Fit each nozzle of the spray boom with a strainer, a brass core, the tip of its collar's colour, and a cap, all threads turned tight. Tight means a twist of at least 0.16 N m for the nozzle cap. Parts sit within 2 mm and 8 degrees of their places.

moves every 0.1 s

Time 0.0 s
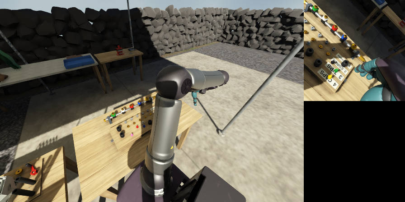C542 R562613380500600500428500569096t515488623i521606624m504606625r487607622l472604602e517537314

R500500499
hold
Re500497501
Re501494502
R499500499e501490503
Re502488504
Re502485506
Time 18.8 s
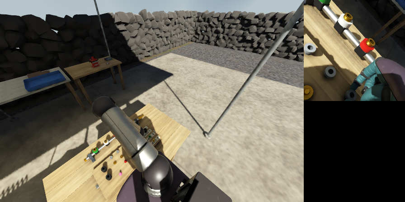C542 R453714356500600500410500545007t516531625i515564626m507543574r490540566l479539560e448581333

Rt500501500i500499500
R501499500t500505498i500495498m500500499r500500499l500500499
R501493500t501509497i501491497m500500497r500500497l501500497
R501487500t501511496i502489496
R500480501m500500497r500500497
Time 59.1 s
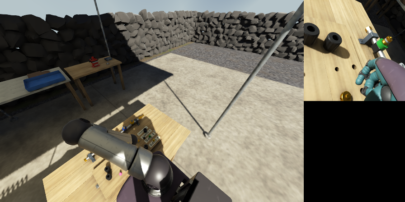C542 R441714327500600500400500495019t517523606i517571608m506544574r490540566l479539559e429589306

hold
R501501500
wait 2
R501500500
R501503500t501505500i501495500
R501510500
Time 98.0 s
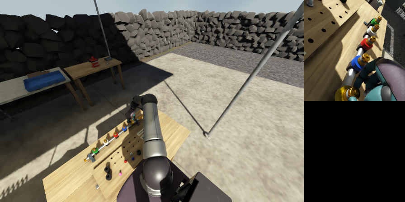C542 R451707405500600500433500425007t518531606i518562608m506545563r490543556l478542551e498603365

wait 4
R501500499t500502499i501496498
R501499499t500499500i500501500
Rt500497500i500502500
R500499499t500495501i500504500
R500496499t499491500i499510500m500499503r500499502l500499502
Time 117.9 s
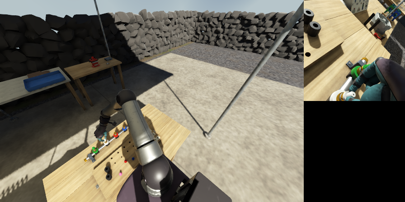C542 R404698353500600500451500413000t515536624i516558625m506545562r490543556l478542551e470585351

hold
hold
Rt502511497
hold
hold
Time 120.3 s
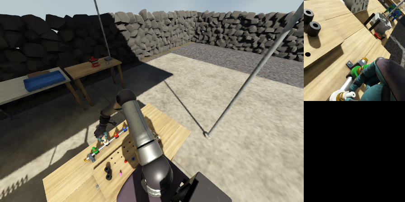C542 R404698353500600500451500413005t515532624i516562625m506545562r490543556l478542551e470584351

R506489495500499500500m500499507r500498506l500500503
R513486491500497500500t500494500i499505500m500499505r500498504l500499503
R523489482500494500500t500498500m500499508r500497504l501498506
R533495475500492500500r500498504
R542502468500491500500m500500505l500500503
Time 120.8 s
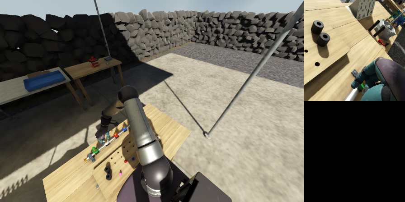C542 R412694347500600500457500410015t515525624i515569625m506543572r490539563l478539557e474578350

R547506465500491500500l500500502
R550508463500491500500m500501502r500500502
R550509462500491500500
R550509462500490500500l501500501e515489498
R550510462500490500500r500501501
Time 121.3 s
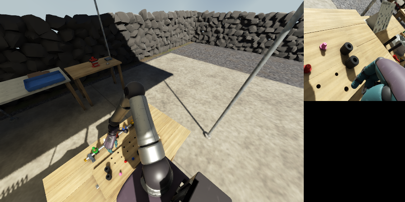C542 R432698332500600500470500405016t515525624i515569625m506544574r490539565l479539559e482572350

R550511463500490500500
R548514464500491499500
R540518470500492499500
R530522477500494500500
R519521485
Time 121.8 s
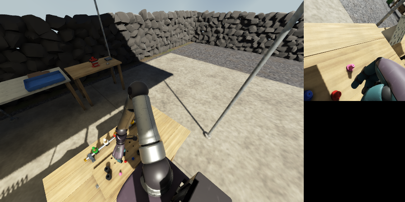C542 R449705319500600500481500402016t515525624i515569625m506544574r490540566l479539560e486573352

R510518492
R505511496
hold
hold
hold
R501506501t500505500i500495500
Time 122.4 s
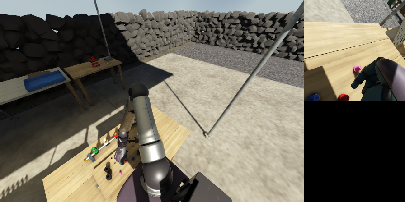C542 R451709317500600500482500402016t515525624i515569625m506544574r490540566l479539560e486577354

R501512501
R501513501t500505500i500495500
R501510500t500504500i500495500
Rt500504500i500495500
Rt500504500i501495500
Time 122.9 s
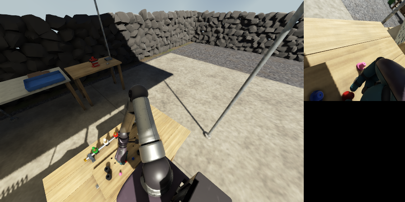C542 R451713318500600500482500402006t515532624i515561626m506544574r490540566l479539560e485581355

Rt500504500i501495500
Rt500504500i501495500
Rt500501499i500498499
R500499500t501506498i501494498m500500499r500500499l500500499
R500495500t501510496i501491496m500500497r500500497l500500497
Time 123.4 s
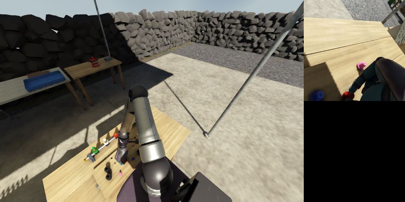C542 R451713318500600500482500402002t515534624i516558625m506544574r490540566l479539559e485581356

R500490500t501512496i501490496
R500482502i501489496m500500497r500500497
R497476506500502500500m500500497r500500497l501501498e504479490
R491472516500503500500m500500497l501501498e504477488
R483471527500504500500m500500497r500500497l501501498
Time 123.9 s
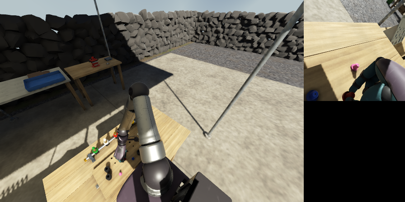C542 R450706320500600500480500402001t515535624i516558625m506544569r490540561l479540555e487574353

R476475540500505500500m500500497r500500497l500500498
R471480548500506500500
R469483553500506500500m500500497r500501497l500500498
R468485554500506500500
R467485554500505500500
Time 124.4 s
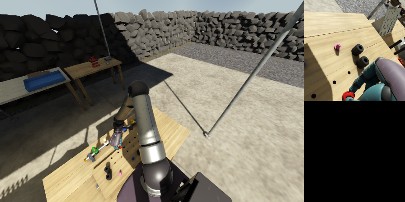C542 R438697340500600500472500404001t515535624i516558625m506545565r490541557l479541553e487572351

R467486554500505500500t502510497m500500497r499501499l500501499e486513504
R468486555500505500500
R468487554500506500500
R472493548500505500500r500502499l500501499
R477499539500504500500
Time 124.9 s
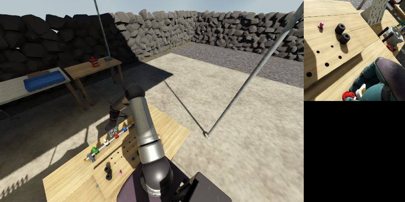C542 R424692363500600499465500406001t515535624i516557625m507545562r490542556l478542552e481579353

R485506525
R492510514
R497508506
hold
R500501500501500501500
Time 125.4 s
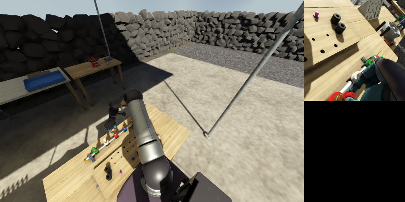C542 R420695370500600499463500407001t515535624i516557625m507545562r490543556l478542551e478586355

hold
hold
hold
R501500499
R501501499
R501503500
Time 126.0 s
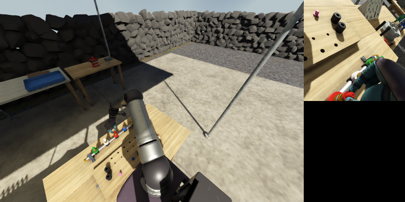C542 R420696370500600500463500407001t515535624i516557625m507545562r490543556l478542551e478586355

R501505500
R501506500
R501507499
R501506499
hold
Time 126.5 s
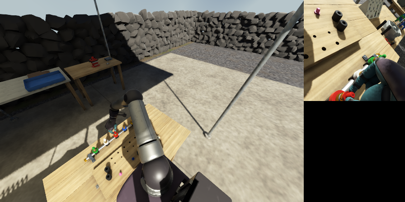C542 R420698370500600500463500407001t515535624i516557625m507545562r490543556l478542551e478588356

hold
R501500499t501509497i501491497
Rt501504499i501496499
R501499499t500499500i500501500
Rt500497500i500503500
R501497499t500495500i499505500
R501493499t500491500i499510500m500499504r500498504l501498502
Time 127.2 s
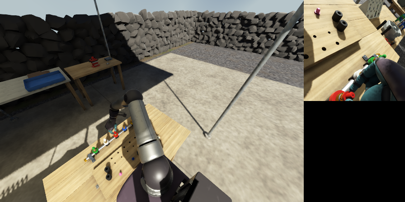C542 R420698370500600500463500407007t515531624i516561625m507545562r490543556l478542551e478588356

R506488494t500493500i499508500r500499504l500499502
R512486487500499500500t500496500m500499508r500498507l500499504
R522489476500498500500m500500505l500499503
R532496466500497500500r500500504l501497504
R540502458m500500502r500500502l501498503
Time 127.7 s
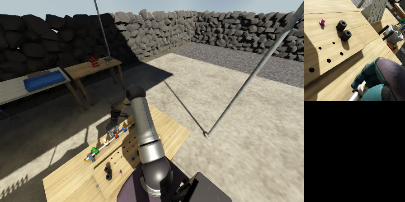C542 R427695362500600500465500406015t515525624i515569625m507543570r490541563l478539556e483580354

R545506453500497500500m500500502r500500502l501499504e520476493
R547508451
R548509450500497500500m500500502r500500502
R548509449500497500500m500500502r500499501
R547509449500497500500
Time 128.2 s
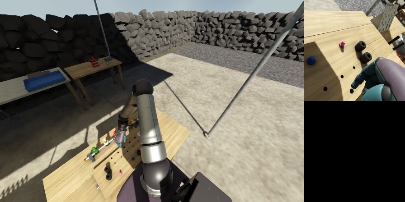C542 R447698341499600501469500405015t515525624i515569625m507543573r490540566l479539559e492571352

R547510449499497499500m499501502
R546512452499497499500
R539517459e510505505
R530522468500498500500
R519522480
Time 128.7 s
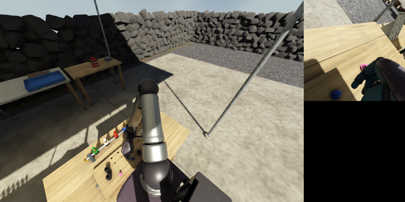C542 R463705324500600500472500404015t515525624i515569625m506544574r490540566l479539559e498571353

R510519489
R504512495
hold
hold
hold
R501506500t500504500i500496500
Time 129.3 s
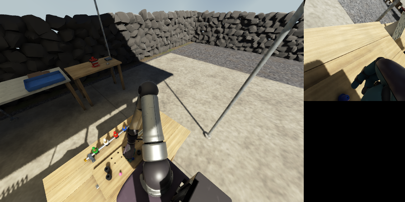C542 R465710322500600500473500404015t515525624i515569625m506544574r490540566l479539559e498575355

R501512501
R501513501i500496500
R501510500t500503500i500495500
Rt500503500
Ri500495500
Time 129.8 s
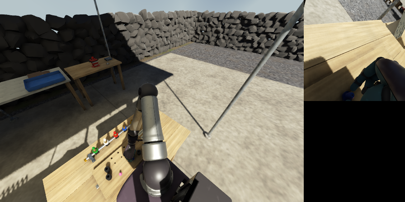C542 R465714322500600500473500404007t515530624i515563625m506544574r490540566l479539559e498579357

Rt500503500i501495500
Rt500503500i501495500
Rt500503500i501495500
R501499500t500499500i500499499
R501495500t500504499i500495498m500500499r500500499l500501499
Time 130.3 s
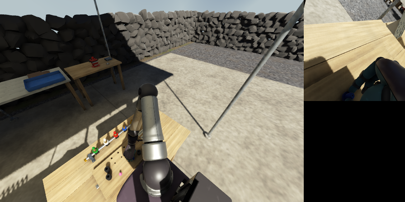C542 R465714322500600500473500404003t515532624i516558626m506544574r490540566l479539559e498579357

R501490500t501508498i501492497m500500497r500500497l500500498
R499482501500501500500t501510497i501491497l501500497
R497476505500502500500t501510497m500500497r500500497l501500497
R492473517500504500500t501510497i502491497m500500497r500500497
R487473530500506500500t501510497m500500497r500500497l500500498
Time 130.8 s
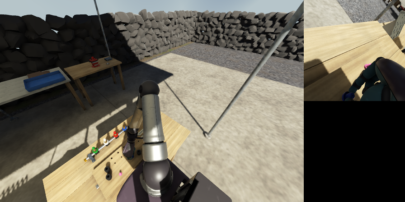C542 R464706325500600500471500404001t515534624i516556625m506544571r490540562l479539556e500573354

R481477543500507500500m500500497r500500497l500500498e500486491
R477481551500507500500i501490497m500500497r500500497l500500498e496494495
R475485555500507500500t501510497m500500497l500501498e493501499
R475487557500507500500m500500497r500501498l500501498e493506503
R475487557500507500500e492509505
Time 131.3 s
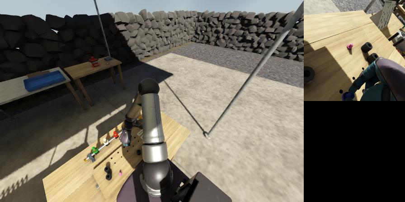C542 R455698346500600500461500408001t515534624i516556625m506544566r490540558l479540553e499570352

R474487557500507500500m500500497r500501498l500501498e491512506
R474488557500507500500e489515507
R474488557500506501500
R474488558501506501500m500501499r499502499l500501500
R475489556501507500500
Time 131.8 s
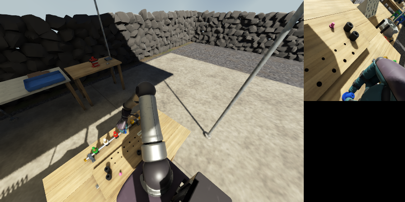C542 R443693370500600499452499412001t515534624i516556625m506545563r490541556l478541551e494576355

R478495550501506500500
R482501540501505500500
R488507527
R493510515
R497508506
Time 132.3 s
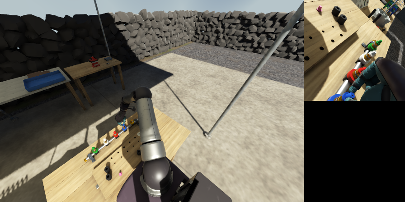C542 R436694387500600500447500416002t515534624i516556625m506546563r490542556l478542551e490586359

R500505501
hold
R501500499
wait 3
R501501498
R501502497
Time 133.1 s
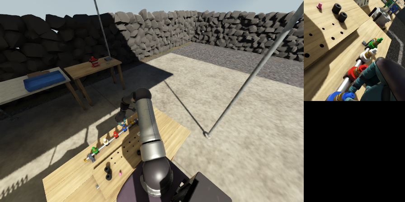C542 R436695387500600500446500416002t515534624i516556625m506546563r490542556l478542551e489587359

R501504498
R500504499
R499505501
R499505500
R500505500
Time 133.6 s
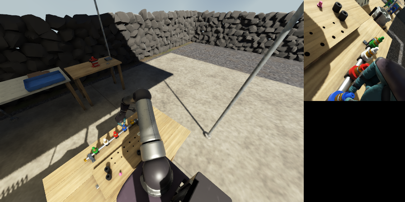C542 R436697387500600500446500416002t515534624i516556625m506546563r490542556l478542551e489589360

hold
hold
R501501499
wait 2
Rt501505498i501495498
R501500499t501500500i500499500
Rt500498500i500502500
R501499499t500496500i499504500
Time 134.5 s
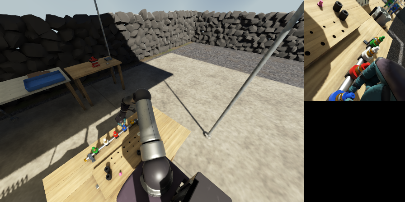C542 R436698387500600500447500416004t515532624i516558626m506546563r490542556l478542551e489590360

R500497499t500491500i499512499m500500502r500499502l500499501
R501493499t500491500i499512499m500497504r501497503l500500503
R507488496500503500500t500496500i500508500m500499504r500498506l500499504
R515485493500507500500m500499507r500499504
R529488488500513500500i500499501r500500503l501498505
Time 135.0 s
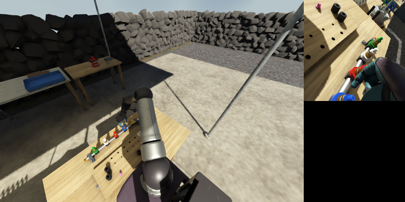C542 R439695386500600500443500418016t515525624i516569625m506544569r490540561l478541555e491586359

R541494483500517500500m500500505r500500502l501498503
R553501479500520500500m500500503r500500502l501499503e541471491
R559505477500521500500r500500502e544474490
R562507476500521500500m500500502r500500502l500500502e546478489
R562508475500521500500r500500502l500500501e548482488
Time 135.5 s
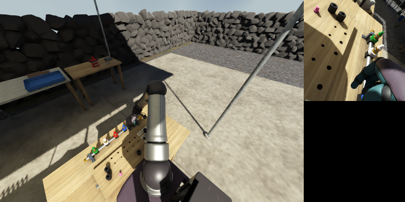C542 R461696378500600500421501438015t515525624i515568626m506543574r490540565l479539559e508574355

R562508474499521500500e549485486
R562508474500521500500e550488485
R562507474500521500500e551490482
R562508475500521500500e551493481
R562509475500521500500e551497479
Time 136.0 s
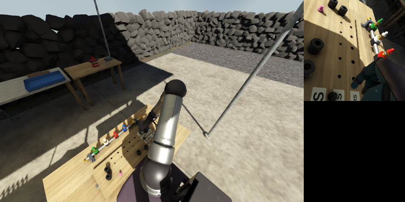C542 R487700367500600500406500466015t515525624i515568626m506544574r490540565l479539560e530569348

R560511475500520500500e550500478
R551516479500517500500
R538521483500513500500
R523522490500508500500
R512519494
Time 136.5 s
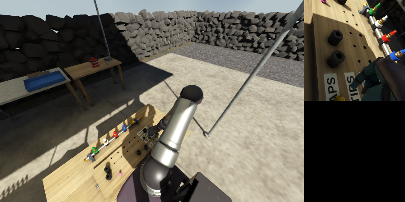C542 R505707360500600500401500486015t515525624i515568626m506544574r490540565l479539560e548572342

R505512497
hold
R500501499
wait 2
R499506500t500503501i500494500
R500512500
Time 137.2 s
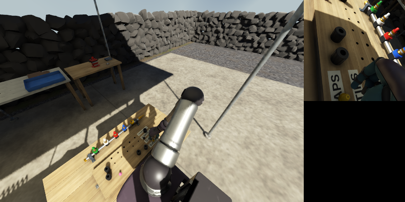C542 R506710360500600500401500486015t515525624i515567626m506544574r490540565l479539560e550576343

R500513500t500504501i500494500
R500510499t500505500i501493500
Rt500506500i501494500
Rt500506500i501493500
Rt499506500i500493500
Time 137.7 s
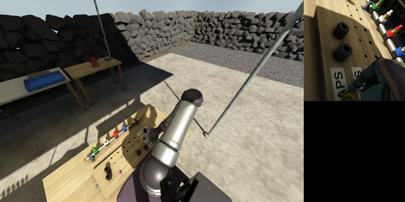C542 R506714360500600500401500486003t515532625i516558626m506544574r490540565l479539560e551579344

Rt500503499i500496499
Rt501507498i501492497m500500498r500501499l500500499
Rt501511496i502489495m500500497r500500497l501500497
R500495499t501513495i502488495
R499489500t501514496i502487496m500500497r500500497
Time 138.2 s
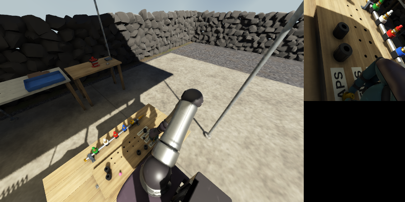C542 R506713360500600500401500486001t515533625i516556626m506544572r490540563l479539557e551579344

R498482501i502487496m500500497r500500497l501500497
R494477503m500500497
R485473511m500500497r500500497
R474472520m500500497r500501497l500500498e472479502
R463476529
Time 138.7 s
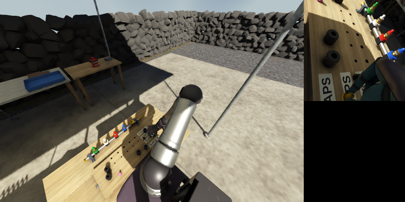C542 R501704364500600500401500486001t515534625i516556626m506544567r490540559l479539554e545571343

R456481535m500500497r500501498l500501498
R452485538
R451487539
R451487539500500500500m500501498r499501499l500501499
R451488539
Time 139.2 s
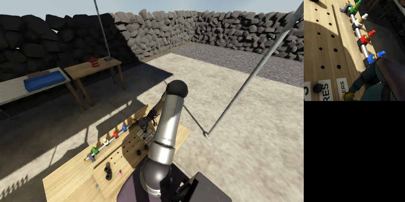C542 R482697380500600500401500486001t515534625i516556626m506544564r490541557l479540552e530569349

R451487538e460505514
R451487538m500500499r500501499l500501499e460507513
R451487538e461509512
R452489538e463513511
R458495533
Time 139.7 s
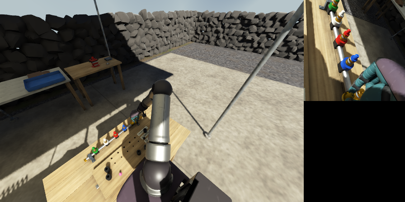C542 R462693397500600500401500486001t515534625i516556626m506545563r490542556l478542551e513573354

R465501527
R477507518
R487510510
hold
R499504500
